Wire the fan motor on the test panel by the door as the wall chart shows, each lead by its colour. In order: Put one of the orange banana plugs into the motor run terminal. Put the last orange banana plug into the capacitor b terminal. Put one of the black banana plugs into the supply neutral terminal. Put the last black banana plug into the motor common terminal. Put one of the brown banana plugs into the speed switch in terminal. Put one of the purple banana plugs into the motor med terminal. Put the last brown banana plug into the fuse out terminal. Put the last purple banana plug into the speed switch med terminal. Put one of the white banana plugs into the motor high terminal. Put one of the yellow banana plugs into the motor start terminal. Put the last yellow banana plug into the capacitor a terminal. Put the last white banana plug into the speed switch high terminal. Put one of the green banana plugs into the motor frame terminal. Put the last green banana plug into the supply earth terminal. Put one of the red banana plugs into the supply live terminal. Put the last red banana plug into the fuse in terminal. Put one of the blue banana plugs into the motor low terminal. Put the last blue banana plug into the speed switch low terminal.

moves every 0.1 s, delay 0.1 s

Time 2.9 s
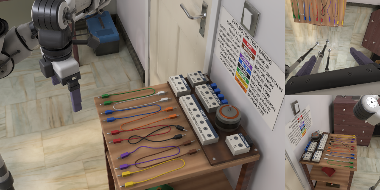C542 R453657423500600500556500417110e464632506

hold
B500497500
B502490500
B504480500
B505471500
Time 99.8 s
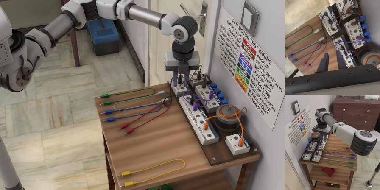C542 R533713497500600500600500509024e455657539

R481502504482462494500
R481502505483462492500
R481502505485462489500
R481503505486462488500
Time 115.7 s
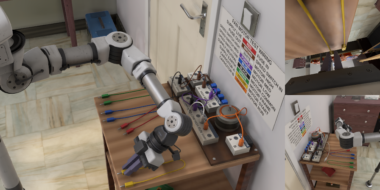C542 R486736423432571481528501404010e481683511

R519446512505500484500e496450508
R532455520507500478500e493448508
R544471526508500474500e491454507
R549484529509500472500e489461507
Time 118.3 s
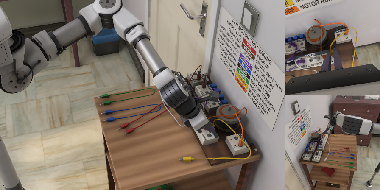C542 R556725455556581517528501404010e475651516

R500507500
R500506500
R500505500
R500507500
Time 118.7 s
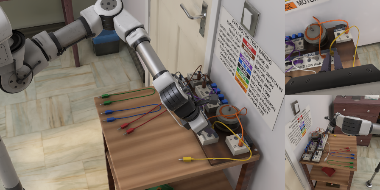C542 R557727455557580517528501404010e475652516

R500510500
hold
hold
R500511500
R500515500
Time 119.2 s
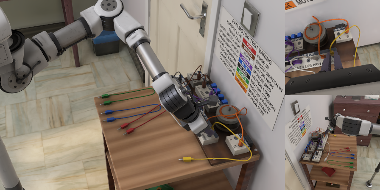C542 R557728455558580518528501404010e476653516

R500520501
R500524501499501504500
R500525501
hold
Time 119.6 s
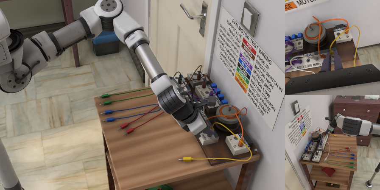C542 R557729455559578518528501404010e476653516

hold
hold
hold
hold
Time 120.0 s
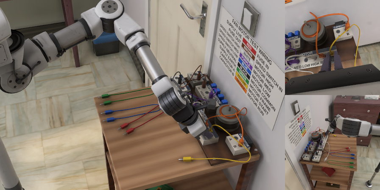C542 R556732455558580517528501404010e476655516

R501507501
R500503501499500502500
R500502500
R500501500500499501500
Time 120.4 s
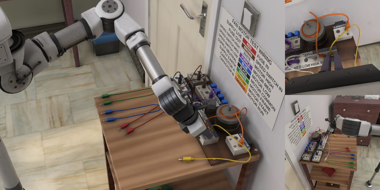C542 R556732455557580517527500404010e476654516

hold
hold
R500505500
R500509500
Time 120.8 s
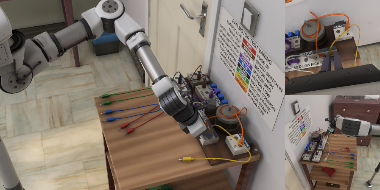C542 R556732455557580517528501404010e476654516

R500512500
R500515501
hold
hold
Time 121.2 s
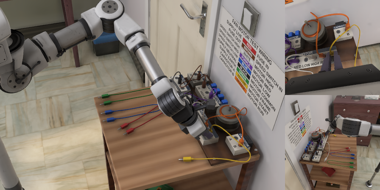C542 R556732455559579518528500404010e476655516

hold
R500508501
R500503501499500504510
R500501500499500503507
hold
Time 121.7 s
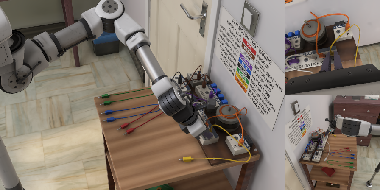C542 R556732455557580517528500404018e476654516

hold
hold
hold
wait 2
R496495499
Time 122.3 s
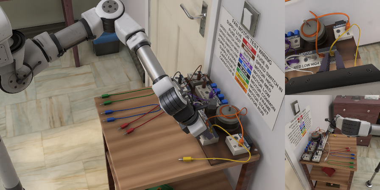C542 R556732455557581517528500404017e476654516

R490488497
R480477492500501500500
R471470486500502502500
R467470478498507510500e492481502
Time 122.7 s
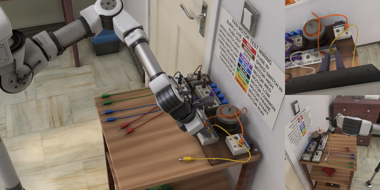C542 R552727454557581517528500404017e474651517

R468477473496511520507e497490499
R475489472494511530500e507502492
R483499474494510536500e518514481
R489508480494508539500
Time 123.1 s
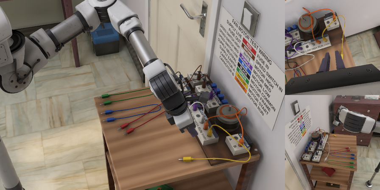C542 R540718445538592508517502401024e473646517

R492512485495507539500
R495513491496506539500
R497514493497505539500
R499514496497504536500
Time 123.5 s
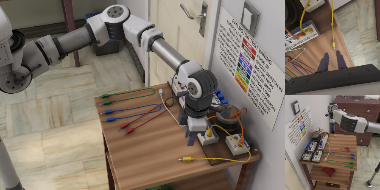C542 R536721439486599501506502400024e483656504

R500513497498504533500
R500513500499503527500
R499517499500503520500
R501516501501501512500e505506461
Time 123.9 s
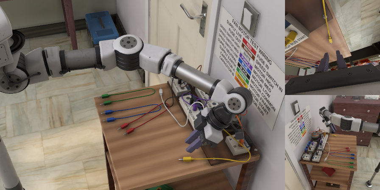C542 R536727437440580501499500400024e492672477

R501512500e503498477
R502505501e501496493
Re500502501
hold
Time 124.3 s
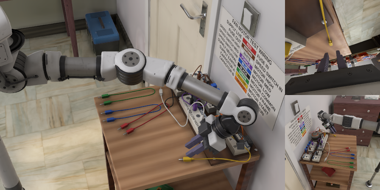C542 R536732437434576502499501400024e492672471

hold
hold
hold
R500505500500501500500
